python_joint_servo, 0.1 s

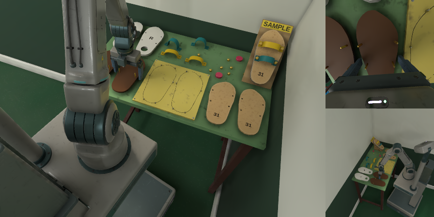R joints -28 26 -1 130 2 23 14, 392 176 22, 0 0 -100, 22 -98 -1, 106. Torso joints 479. Base. Camera -94 -294 700, 50 29 -82, 55 -84 3
arm.servo_j([-0.495, 0.462, -0.013, 2.277, 0.028, 0.403, 0.236])
arm.gripper.move(0.106)
torso.move(0.479)
base.move(0.000, 0.000, 0.000)

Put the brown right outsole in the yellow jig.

arm.servo_j([-0.495, 0.461, -0.013, 2.278, 0.028, 0.402, 0.236])
arm.gripper.move(0.086)
